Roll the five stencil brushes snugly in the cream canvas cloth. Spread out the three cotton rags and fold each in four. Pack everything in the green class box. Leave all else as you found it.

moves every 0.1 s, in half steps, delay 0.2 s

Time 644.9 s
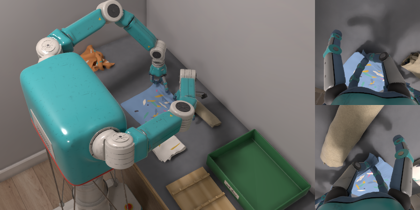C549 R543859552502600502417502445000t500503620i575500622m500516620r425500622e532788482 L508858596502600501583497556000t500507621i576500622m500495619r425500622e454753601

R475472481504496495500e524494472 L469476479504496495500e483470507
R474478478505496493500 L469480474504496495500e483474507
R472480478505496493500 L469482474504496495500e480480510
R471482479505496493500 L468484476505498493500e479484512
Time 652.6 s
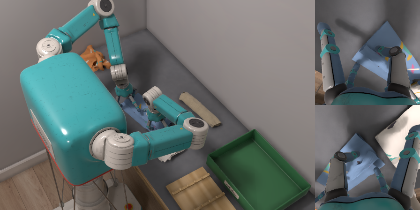C549 R512863531511599507424512436050t500468623i596500609m500532623r404500608e541793467 L472863569510599508576487564056t500532623i592500612m500463625r404500609e446757609

R501496504476502521500 L506496506479500524500
R499498504476502521500 L504498506479502524500
R501498503478502522500 L505498504479502524500
R502502501480502523500 L504502501481502523500m500501500
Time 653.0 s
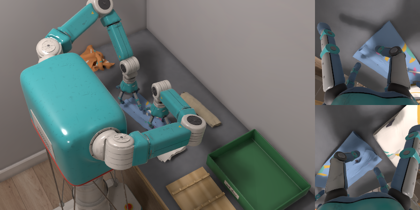C549 R512862531493599489423488437050t500468623i596500609m500532623r404500608e539793470 L473862570491599493576511564051t500532623i592500612m500467623r404500609e445755609

R496508499487502514500 L499506497487502514500
R493512495 L494510494494502506500
hold
L497502497
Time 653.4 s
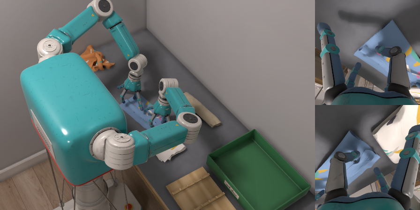C549 R512864531480595477425470441050t500468623i596500609m500532623r404500608e535795474 L474863570478596481574529560051t500532623i592500612m500468623r404500609e444760610

L500498500500500500500
hold
hold
R493498502 L494498494
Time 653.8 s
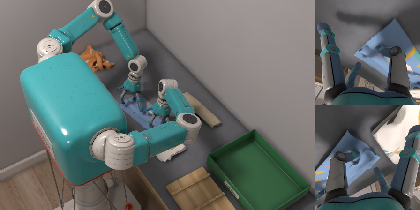C549 R512864530481595477425470441050t500468623i596500609m500532623r404500608e535795474 L473864570477596481574530560050t500532623i592500612m500468623r404500609e444762610

R487498506 L491500490
R481498506 L487500489
R480498504 L485498488
R480498495 L485496488
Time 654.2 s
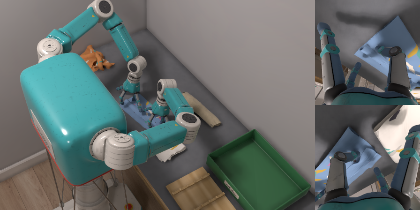C549 R510864531481595477425471441050t500468623i596500609m500532623r404500608e534795475 L472864568477596481574530560050t500532623i592500612m500468623r404500609e444762610

R483496488 L485496488
R484496484 L483498488
R484498486 L485498488
R484498486 L485498488
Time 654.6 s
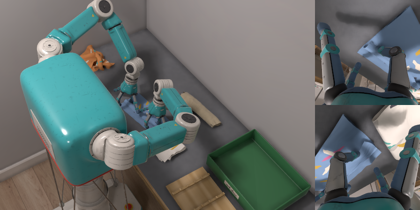C549 R506864530481595477425471441050t500468623i596500609m500532623r404500608e534796475 L469864566477596481574529560050t500532623i592500612m500468623r404500609e444761610

R484498484 L485498488
R484496484 L484498486
R484496484 L484496486
R484498484 L485496488e506492496
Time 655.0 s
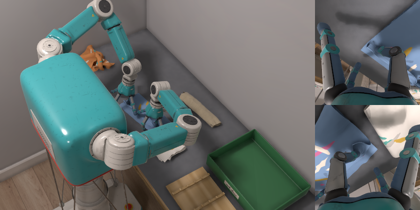C549 R503865527481595477425471441050t500468623i596500609m500532623r404500608e535796474 L466864564477596481574529560050t500532623i592500612m500468623r404500609e444761610

R484498484 L485498488
R484496484 L486498487
R484498484 L483498488
R486496485 L487496489r499500499
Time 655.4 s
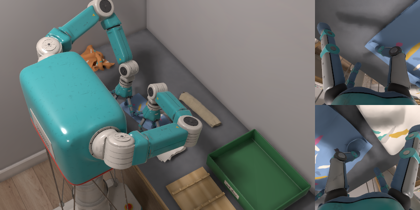C549 R500864524481595477425471441050t500468623i596500609m500532623r404500608e536796472 L463864561477596481574529560050t500532623i592500612m500468623r404500609e445759609

R485498482 L487496489
R484498484 L487496489
R487496487 L489498490r497500497
R491496490 L492498493
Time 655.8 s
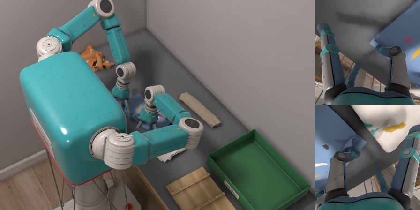C549 R496865520481595477425471441050t500468623i596500609m500532623r404500608e537797470 L460864559477596481575529560050t500532623i592500612m500468623r405500610e446759609

hold
R498498499 Lr497500497
Rr501500501
hold
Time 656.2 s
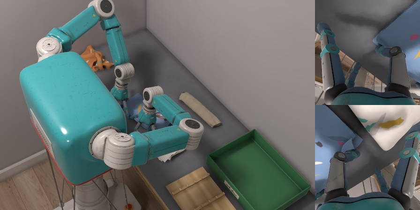C549 R495864519481595477425471441050t500468623i596500609m500532623r404500608e537797469 L459864558477596481575529560050t500532623i592500612m500468623r404500609e446759609

R497498497e504508501 Lr497500496
R494496494e504510499 L498494499r498500498
R489494488 L496492499r497500496
R488492485 L497490497
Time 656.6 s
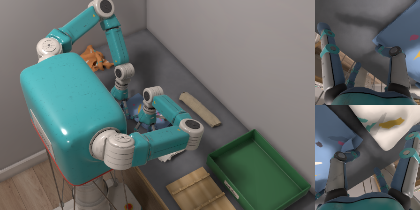C549 R495865519480595477425470441050t500468623i596500609m500532623r404500608e537798469 L459864558477596482575529560050t500532623i592500612m500468623r404500609e446759609

R486496485r501500501 L497492497
R486496485 L498492499
R484496484 L498492499r496500495
R482496483 L500492500r495500494
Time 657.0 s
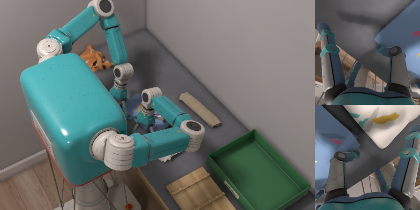C549 R494864517481595477424471442050t500468623i596500609m500532623r403500608e538798468 L457863557477596482575530559050t500532623i592500612m500468623r405500610e445759609

R482496483 L500492500r495500494
R481496481r503500503 L501492503r495500494
R481496483 L503494503r495500493
R484496486r504500504 L505496504r494500493
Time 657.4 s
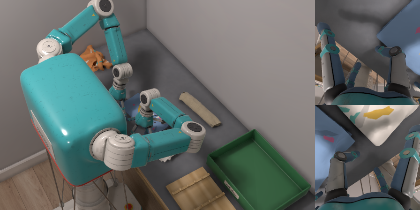C549 R492863515480596478423471443050t500468623i596500609m500532623r401500606e539799467 L456862556476595482576530557050t500532623i592500612m500468623r406500610e445758609

Rr506500506 Lr494500492
Lr493500491
Lr493500491
R490498492r507500506 L508494507t500496501m500505500r497500496
R493494491502490501500 L509492510501494498500r499500499
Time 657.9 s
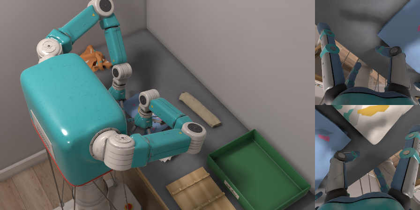C549 R491863514480596478422471445050t500468623i596500609m500532623r401500606e539799466 L456862555476595482577530556050t500532623i592500612m500468623r404500609e446758609

R497488490 L511488512501498496500t500495500
R510480497505498498500r499500499 L506486508501508496500t500495498m500508498r501500500
R512476496505502498500r497500497 L507482509502514494500t500499500i503500497m500501500r498500498
R517470493505504498500 L509476511501520490500
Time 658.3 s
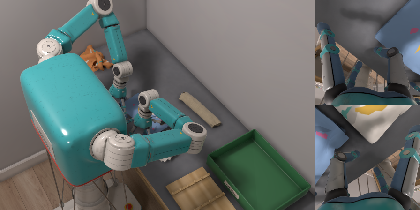C549 R491862512480596478424471442050t500468623i596500609m500532623r407500611e540798466 L457860557478596483578528556041t500527623i592500612m500473623r405500610e445756609

R521466495508506496500 L512474515502526488500r498500498
R523462493508506496500 L513472517502530488500r497500497
R529460491508506496500 L513472517502532488500
R535458491508506494500 L513478517502532488500r498500498
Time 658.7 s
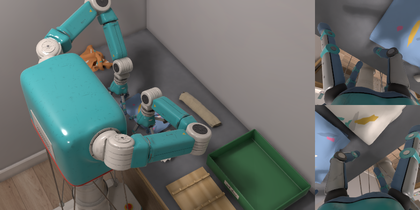C549 R495856512482597484421476444050t500468623i596500609m500532623r405500609e543795462 L460856561482598487588521542040t500527624i592500612m500474623r406500611e443752610

R541460491508506494500 L514482515502532488500
R546464490506504494500 L512486515502532488500e494482498
R548468489505502493500r500500501 L512488515501532490500
R550468490505500493500 L513490513501532490500r498500498
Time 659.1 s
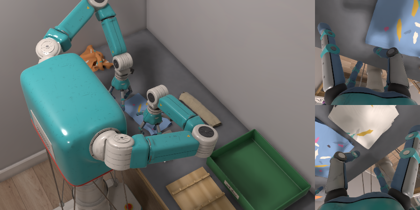C549 R503847510485598490418482446050t500468623i596500609m500532623r404500608e548789455 L463852564489599492597513520040t500527624i592500613m500474623r407500611e440748610

R552470490505500493500r500500501 L513494513501532490500
R552470490505500493500 L511494512501534490500
R550472490505500493500 L511494512501534490500r498500498
R550472490503500492500r499500499 L511496512501532490500
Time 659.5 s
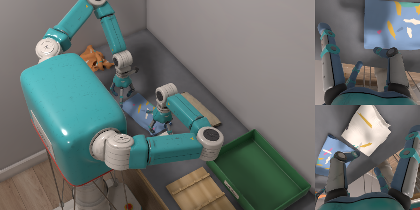C549 R514841508490599494417488446050t500468623i596500609m500532623r404500609e551783448 L466850567494600495600505495040t500527624i592500613m500474623r408500612e439745610

R551474492503500492500 L511498512501532490500r496500496
R554478496504500495500 L511500510501532492500
R556484496504500495500 L512500508500534494500e501496498
R557490501 L512502508500534494500e503496497
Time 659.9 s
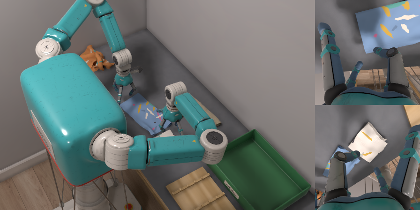C549 R526836506495600496416494445050t500468623i596500609m500532623r405500610e554778442 L469850570501600496596498471040t500527624i592500613m500474623r408500613e437745611

R556494503503500497500 L512502508500534494500
R549496504503500497500 L511504506499534496500
R546498503501500496500 L511506506499534496500
R539498503501500496500 L511506506501530496500
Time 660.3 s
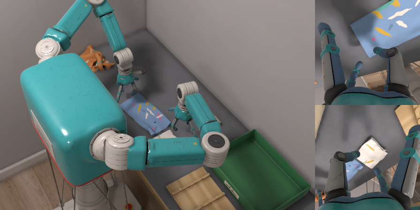C549 R538834506497600499416497445050t500468623i596500609m500532623r405500610e554775437 L472851572504600495585494448040t500527624i592500613m500474623r408500612e437744611

R535498502 L509504505501528496500
R529496502 L508502503501524498500
R523496502501500498500 L506502502501518498500
R516498501 L504502501501512498500
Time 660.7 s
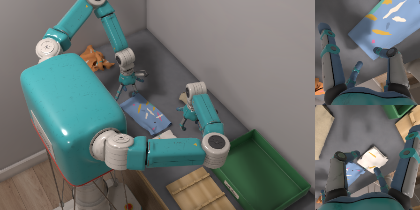C549 R547834507499600499416499445050t500468623i596500609m500532623r405500610e555775436 L475853573505600494571493430040t500527624i592500613m500474623r408500612e438746611

R511498499 L502500501501508498500
hold
L500498500500502500500
hold
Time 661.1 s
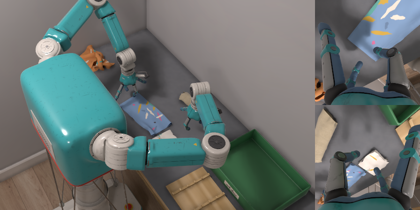C549 R551834507500600499416499445050t500468623i596500609m500532623r405500610e555775436 L476854574505600494564492424040t500527624i592500613m500474623r408500612e438746611

hold
L499506497
L499516497
L501520498e514514496
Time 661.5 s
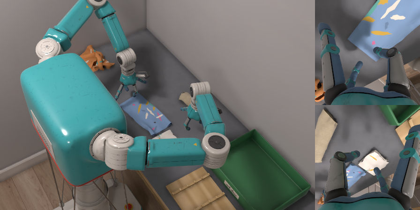C549 R551834507500600500416499445050t500468623i596500609m500532623r405500610e555775436 L476854574505600494564492424040t500527624i592500613m500474623r408500612e439746611

L501522498e514514496
L501522496e511518498
L501522498e511522498
L501522498
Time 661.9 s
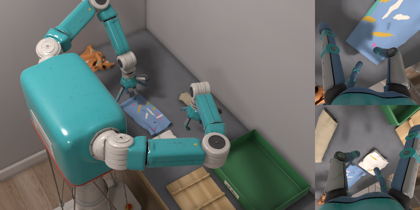C549 R551834507500600500416499445050t500468623i596500609m500532623r405500610e555775436 L476859573505600494564492424040t500527624i592500613m500474623r408500612e441749610

L501522498
L499522497
L499520497
L499520497
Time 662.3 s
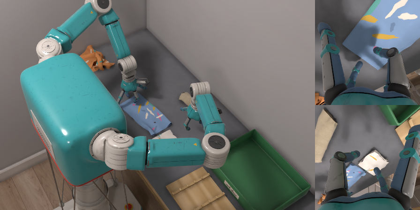C549 R550834507500600499416499445050t500468623i596500609m500532623r405500610e555775436 L476864573505600494564492424040t500527624i592500613m500474623r408500612e443754610

L500516500e495522507
hold
L500506500498500499500
L501506498m500498502
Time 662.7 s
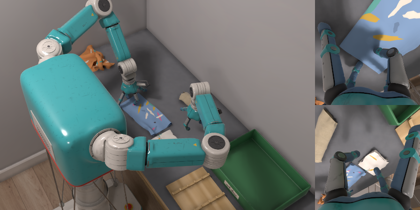C549 R550834507500600500416500445050t500468623i596500609m500532623r405500610e555775436 L476868573505600495564493424039t500527624i592500613m500475622r408500612e444758610

R500498500
Lt500495500i505500496m500501502
Lt500494500m500502502
L501506496t500494500
Lt500494499m500502501
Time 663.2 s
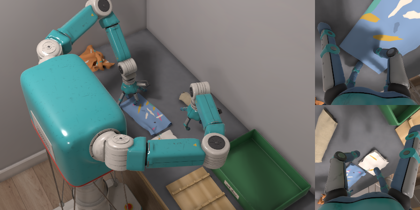C549 R550834507500600500416500445050t500468623i596500609m500532623r405500610e555775436 L476868573505600495564493424037t500525624i593500611m500475622r408500612e443758610

L504506495t500494499m500503501
L504506495t500495500
L502506494t500496500m500498501
L502504494t500496500
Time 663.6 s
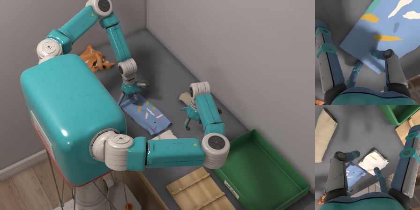C549 R550834507500600500416500445050t500468623i596500609m500532623r405500610e555775436 L477868573505600495564493424029t500518623i596500609m500475622r408500612e444758610

L503504492t500495500
Lt500495500m500497501
L502506494t500495500
L502506494t500495500m500497502
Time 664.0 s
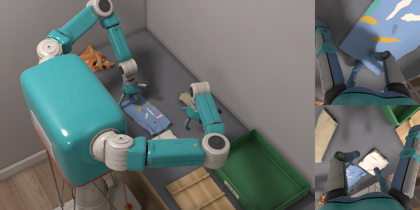C549 R550834507500600500416500445050t500468623i596500609m500532623r405500610e555775436 L477868572505600495564493424026t500513623i596500609m500474622r408500612e444758610

L502506494t500495500
Lt500494499m500498501
L499506496t500494499m500498501
L499506496t500494499
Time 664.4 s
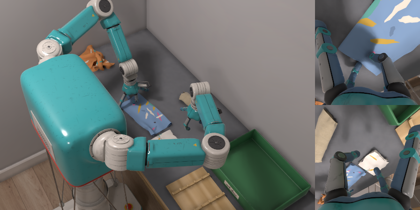C549 R550834507500600500416500445050t500468623i596500609m500532623r405500610e555775436 L478867572505600495564493424024t500508624i596500609m500470622r408500612e445759609

Lt500495500m500498502
L499506497t500497498m500503500
Lt500491494i498500501m500514497r498500498
Lt500486489i496500504m500523492r501500500
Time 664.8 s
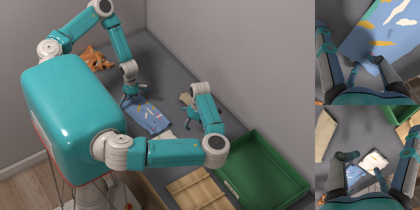C549 R550834507500600500416500445050t500468623i596500609m500532623r405500610e555775436 L478867571505600495564493424021t500502624i596500609m500468622r408500612e445759609

Lt500487491i493500505m500523492r503500502
Lt500491494i494500505r504500503
Lt500492495i495500504r502500502
Lt500491494i494500504m500515494r501500501
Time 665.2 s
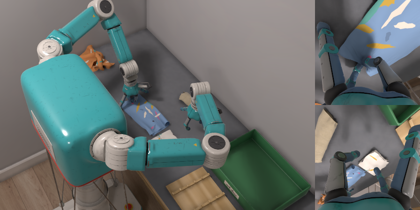C549 R551834507500600499416499445050t500468623i596500609m500532623r405500610e555775436 L478868571505600494564492424000t500493617i591500613m500480619r412500615e445759609

Li496500503
Lt500491494
Li498500501m500516493
Lt500490493i499500500
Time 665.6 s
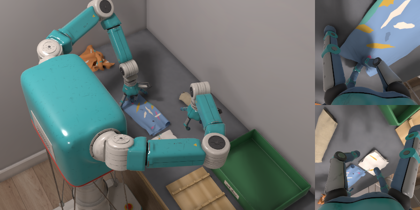C549 R551834507500600500416500445050t500468623i596500609m500532623r405500610e555775436 L478868571505600494564492424000t500493618i585500618m500480620r414500617e445759609

L498498499r501500500
L498492499i498500501
L498488499i495500502
L498484499i495500503m500517492r504500502
L498482499i496500502r506500503
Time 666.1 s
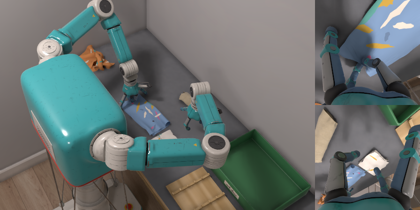C549 R551834507500600499416499445050t500468623i596500609m500532623r405500610e555775436 L478868571505600494564492424000t500492619i583500618m500479620r416500618e445759609

L501482498502500501500i496500502r506500503
L501482498i498500501r505500502
L501482498501500503500i498500501r504500502
L501484498503500503500
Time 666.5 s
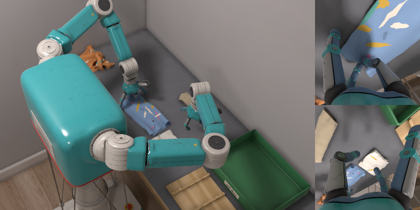C549 R551834507500600499416499445050t500468623i596500609m500532623r405500610e555775436 L478865571505600494564492424000t500492619i578500621m500479620r421500620e444757609

L501484496
L499484496502500501500
L499484497502500501500
L499486497
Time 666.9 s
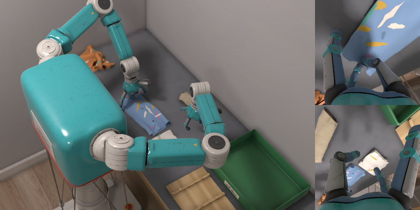C549 R551834507500600500416499445050t500468623i596500609m500532623r405500610e555775436 L479862570503600496564495424000t500492619i576500622m500479620r424500622e445754609

hold
L500496500
hold
hold
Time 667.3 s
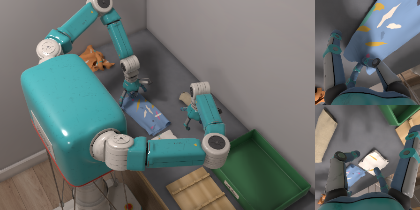C549 R551834507500600500416499445050t500468623i596500609m500532623r405500610e555775436 L479859570503600497564495423000t500492619i576500622m500479620r425500622e445753608

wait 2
L501492496501500503500
L505488491
L508484488502500501500e512488489
L506484487502500501500e512488489
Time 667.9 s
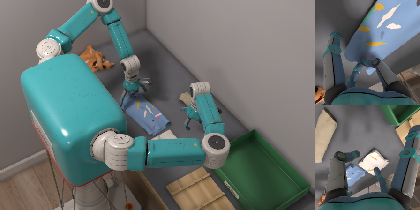C549 R551834507500600499416499445050t500468623i596500609m500532623r405500610e555775436 L479859570502600497564496423000t500492619i576500622m500479620r425500622e445752608

L506482489502500501500e513488486
L506484489502500501500e510490489
L508482488501500503500e510494489
L509482486501500503500
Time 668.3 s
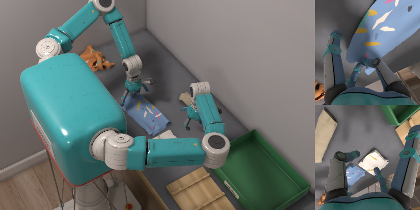C549 R551834507500600499416499445050t500468623i596500609m500532623r405500610e555775436 L481856568502600498564498423000t500492619i576500622m500479620r425500622e447750606

L506482487502500501500
L505484491502500501500
L504490495
hold
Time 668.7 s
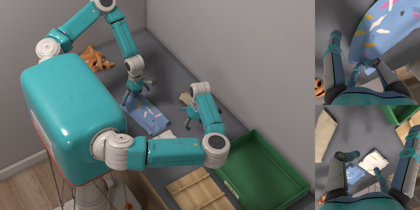C549 R551834507500600499416499445050t500468623i596500609m500532623r405500610e555775436 L483853565500600499564499423000t500492619i576500622m500479620r425500622e449748604

hold
hold
L495504502
L492512506499500497500
L491514507
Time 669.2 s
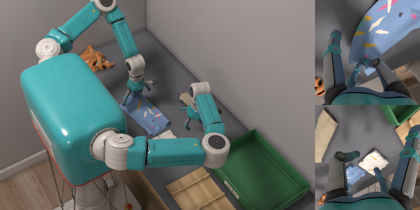C549 R551834507500600500416499445050t500468623i596500609m500532623r405500610e555775436 L483852565500600500564500423000t500492619i576500622m500479620r425500622e449747603

L491514507499500497500
L491514507498500499500
L491514507496500499500
L493516508497500497500
